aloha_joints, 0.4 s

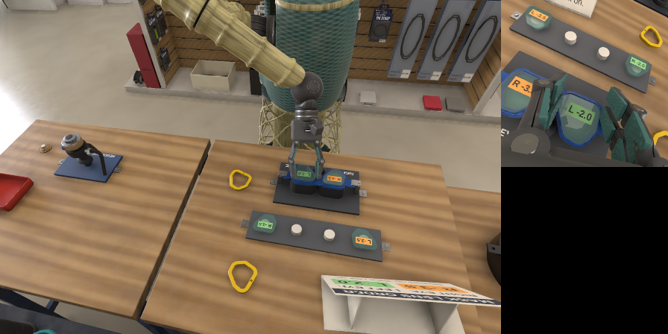R joints 136 26 50 132 -113 -58 -71, 645 -28 92, 63 2 -78, 3 -100 0, 58. Torso joints 526. Camera 1202 -102 758, -65 -10 -76, -8 100 -6
[2.373, 0.448, 0.869, 2.308, -1.970, -1.010, -1.231, 0.52, 0.526]

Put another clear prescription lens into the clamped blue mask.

[2.371, 0.448, 0.867, 2.308, -1.973, -1.009, -1.230, 0.62, 0.526]
